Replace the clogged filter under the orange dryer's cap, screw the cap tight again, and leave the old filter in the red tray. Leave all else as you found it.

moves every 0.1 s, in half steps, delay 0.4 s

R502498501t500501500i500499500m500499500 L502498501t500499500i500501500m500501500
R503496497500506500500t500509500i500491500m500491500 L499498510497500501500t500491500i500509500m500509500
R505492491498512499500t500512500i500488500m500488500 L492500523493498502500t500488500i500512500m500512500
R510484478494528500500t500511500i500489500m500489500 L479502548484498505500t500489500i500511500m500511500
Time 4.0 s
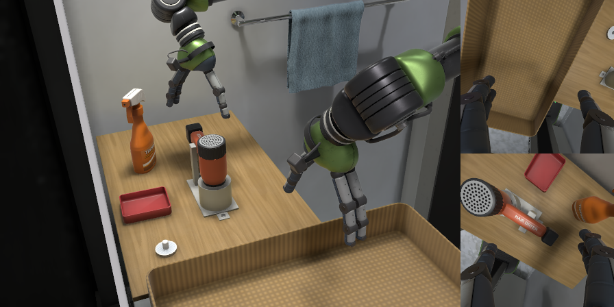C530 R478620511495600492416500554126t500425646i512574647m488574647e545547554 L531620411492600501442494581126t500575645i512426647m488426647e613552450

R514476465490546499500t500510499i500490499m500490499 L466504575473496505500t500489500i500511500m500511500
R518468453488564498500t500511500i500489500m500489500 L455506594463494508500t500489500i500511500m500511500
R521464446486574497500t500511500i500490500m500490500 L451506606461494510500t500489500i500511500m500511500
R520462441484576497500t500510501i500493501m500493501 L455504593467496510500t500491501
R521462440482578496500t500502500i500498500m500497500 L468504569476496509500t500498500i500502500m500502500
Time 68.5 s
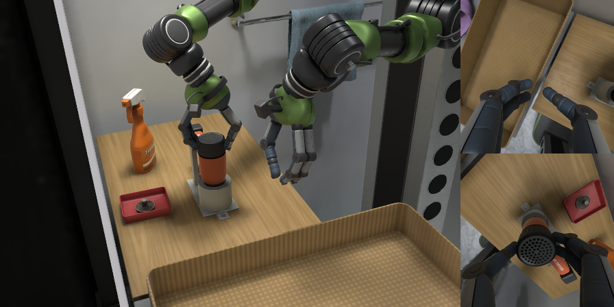C530 R485628482500600504412498547050t500464645i512530646m488531645e521553553 L519618436485594469438515577017t500518645i512484647m488483647e600573499

R502500502497634503500
R502500502497630503500
R502500500497612503500
R502500500497586503500
R502498500500552502500
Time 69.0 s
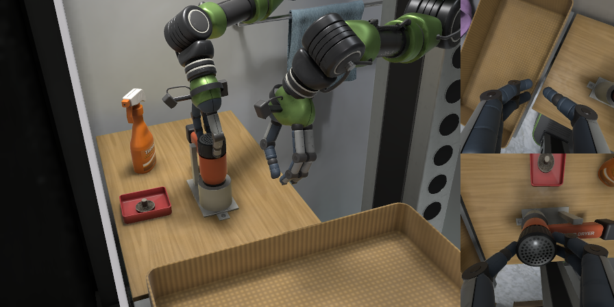C530 R485628482503600503483497599050t500464645i512530646m488531645e533564567 L519618436485594469438515577017t500518645i512484647m488483647e600573499

R500498500500524502500
hold
hold
hold
Rt500519496i500486497m500485497
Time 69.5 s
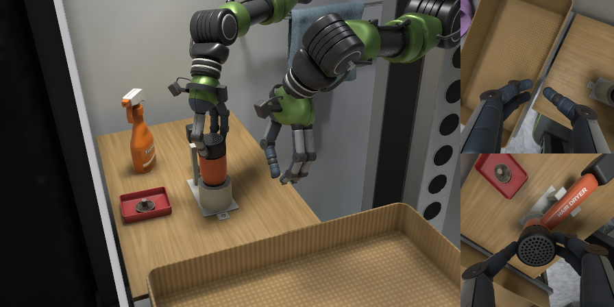C530 R485628482504600501541498591050t500464645i512530646m488531645e538566570 L519618436485594469438515577017t500518645i512484647m488483647e600573499

R502500502500498500500t500500499i500499500m500499500
R502500502500496500500t500498500i500501500m500501500
R502500502500490500500t500497500i500502500m500502500
R502498500500472500500t500497500i500503500m500503500
R502498500500450500500t500493500i500510500m500509500
R502498500502418500500t500492500i500511500m500509500
R502498502502392500500t500496501i500508501m500507501
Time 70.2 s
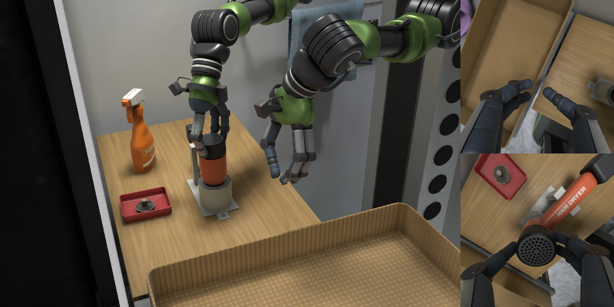C530 R485628482503600501540498592054t500461645i512532646m488533646e538566570 L519618436485594469438515577017t500518645i512484647m488483647e600573499

R500496500502374500500t500500501
R500496500500368502500i500501500
R500496498498368502500t500501500
R502496500498368502500
R502496500500368500500
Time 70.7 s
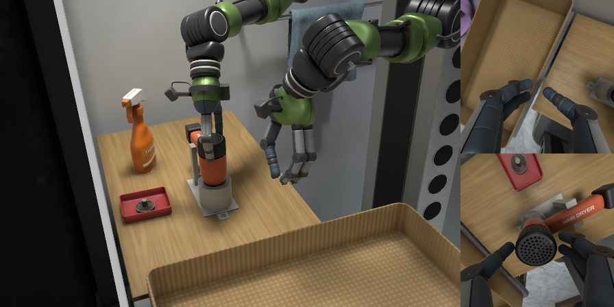C530 R486628482501600505479496598072t500454645i512543647m488543646e533564566 L519618436485594469438515577017t500518645i512484647m488483647e600573499

R502496502500368500500
R502496502500368500500
R502496502500368500500
R502496502500368502500
R502496502500368500500
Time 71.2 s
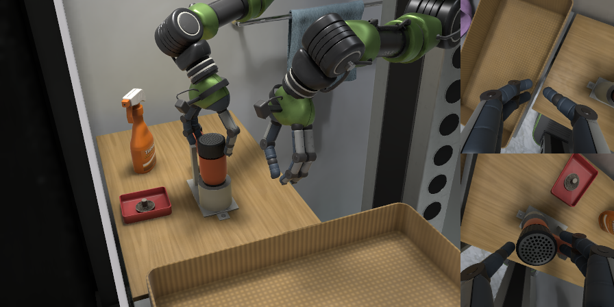C530 R485628482496600502410495544071t500455646i512543646m488543647e523555554 L519618436485594469438515577017t500518645i512484647m488483647e600573499

R502496502500368500500
R502496502500368500500
R503498505500368500500
R501498504502368500500
R501498504502368500500
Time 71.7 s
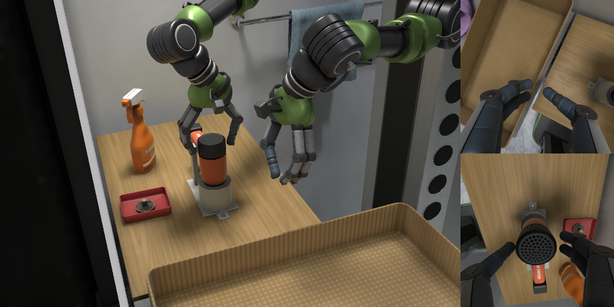C530 R485628482495600497415494448071t500455646i512543646m488543647e519544542 L519618435485594469438515577017t500518645i512484647m488483647e600573499

R502498502502368500500
R502498502502370500500
R502498502502370500500
R502498502500368502500
R502498502500368502500
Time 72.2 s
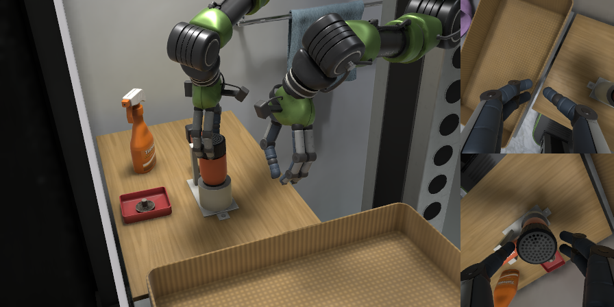C530 R485627482500600494498494400071t500455646i512543646m488543647e526546541 L519618436485594469438515577017t500518645i512484647m488483647e600573499

R501498504500368502500
R501498504500368500500
R501500504500368500500
R502500502500368500500
R502498502500368502500
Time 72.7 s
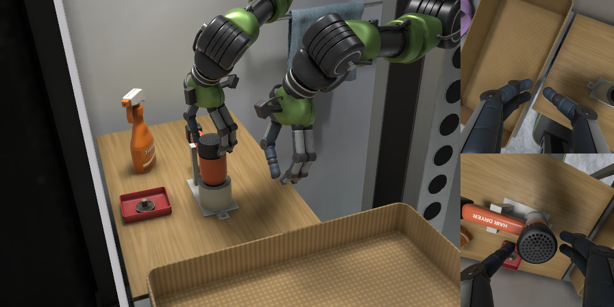C530 R485627481505600497583494444071t500455646i512543646m488543647e535558552 L519618436485594469438515577017t500518645i512484647m488483647e600573499

R500498502498372502500
R500498502498392502500
R498498502498416502500
R500498502500450502500
R500498502
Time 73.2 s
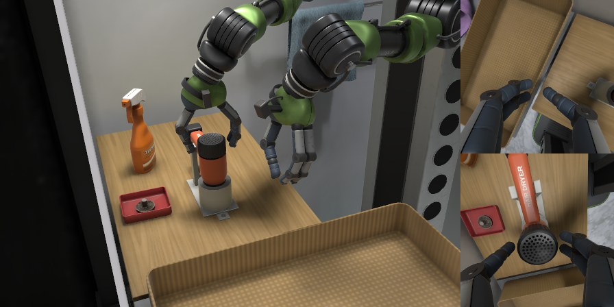C530 R486627481506600503591494540071t500455646i512543646m488543647e539565565 L519618436485594469438515577017t500518645i512484647m488483647e600573499

hold
hold
hold
Rt500505500i500495500m500495500
hold
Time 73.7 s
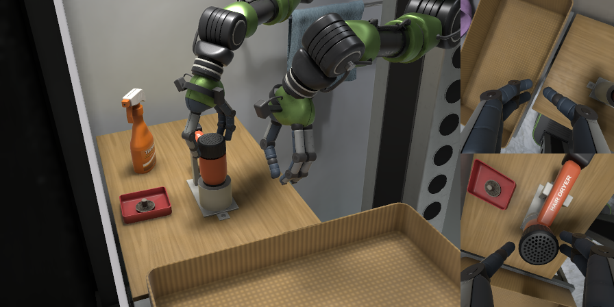C530 R485627481503600504562495578071t500455646i512543646m488543647e538566567 L519618436485594469438515577017t500518645i512484647m488483647e600573499

R502498502500502500500t500505500i500495500m500495500
Rt500505500i500495500m500495500
R502498502500504500500t500505500i500495500m500495500
Rt500505500i500495500m500495500
R502498502498506500500t500505500i500495500m500495500
R502498502498512500500t500506499
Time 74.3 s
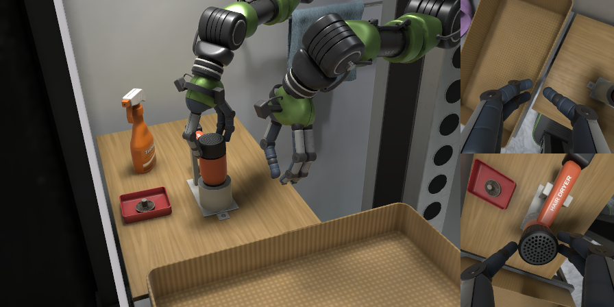C530 R485627481503600504563495577060t500461646i512538646m488538647e538566567 L519618436485594469438515577017t500518645i512484647m488483647e600573499

R502500502500530500500t500520495i500486497m500485497
R502500502500552500500t500532489i500476494m500475494
R502500502500582500500t500535486i500472492m500472492
R502498502500608500500t500535486i500471491m500471491
R502498502500626500500t500534487m500470491
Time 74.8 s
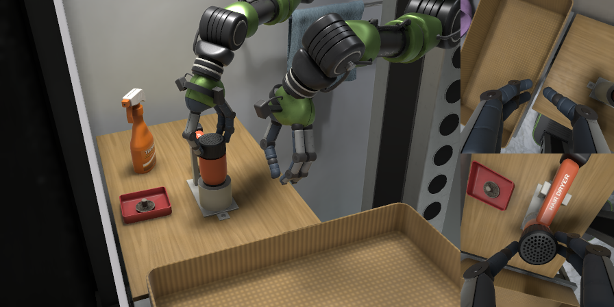C530 R485627481504600504569495572052t500465645i512535647m488535647e539566567 L519618436485594469438515577017t500518645i512484647m488483647e600573499

R500498502500632500500
R500498502502634500500
R502498502502634500500
R501498504502634500500
R502498502502632500500
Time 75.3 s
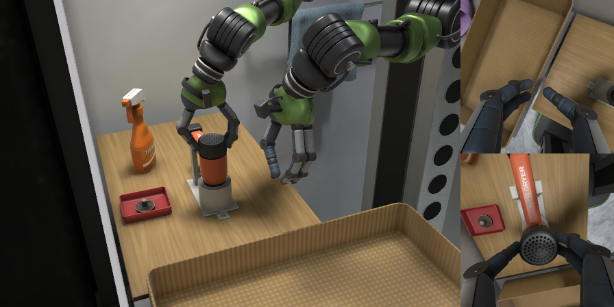C530 R485628482506600500600494503050t500467644i512534646m488534647e538562560 L519618436485594469438515577017t500518645i512484647m488483647e600573499

R502498502502632500500
R502498502502632500500
R501498504500634498500
R501498504500634498500
R501498504500634498500
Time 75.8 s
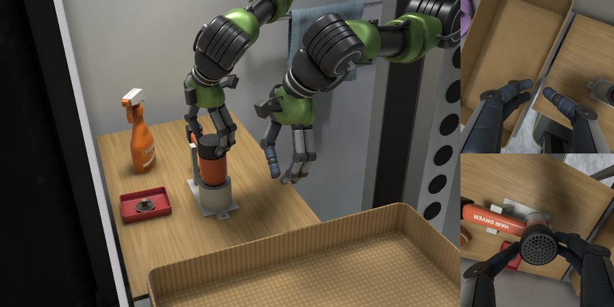C530 R485628482503600495556494417050t500467644i512534646m488534647e531552546 L519618436485594469438515577017t500518645i512484647m488483647e600573499

R503498503500634498500
R503498503500634498500
R502498502498634498500
R502498502498634498500
R502498502498634498500
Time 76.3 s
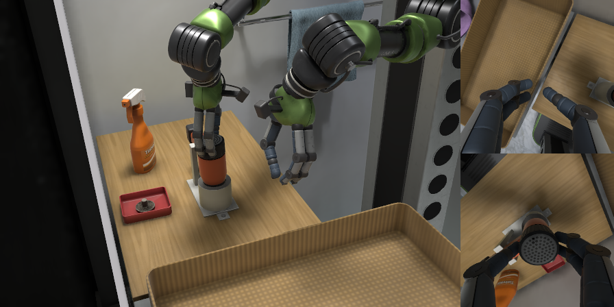C530 R486628482497600495451494413050t500467644i512534646m488534647e521542539 L519618435485594469438515577017t500518645i512484647m488483647e600573499

R502498502498634500500
R502500500498634500500
R502500500496634499500
R502500500496634499500
R500500502498634502500
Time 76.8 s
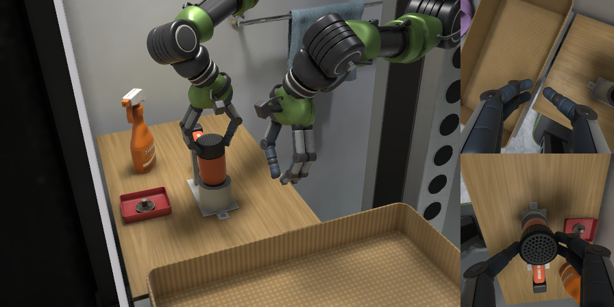C530 R486628482495600500401495485050t500467644i512534646m488534647e520548547 L519618436485594469438515577017t500518645i512484647m488483647e600573499

R500500502498634502500
R500500502498634502500
R502500502498634502500
R502500502500634502500
R502500502500628502500
